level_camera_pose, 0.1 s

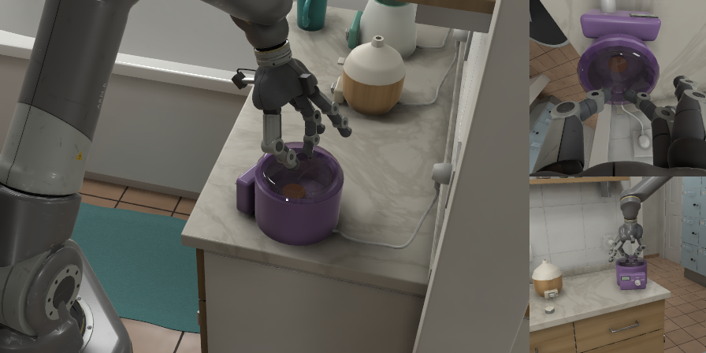R 79 864 1067, 27 94 -22, 62 0 79, 20, tips 0 -23 176, 30 100 174, 0 20 177, -30 100 174. Camera 1014, 1 65 76, 100 -2 0
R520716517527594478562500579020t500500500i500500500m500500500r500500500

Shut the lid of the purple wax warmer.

R520717517527594479562500578005t500514495i500498501m500480492r500498501
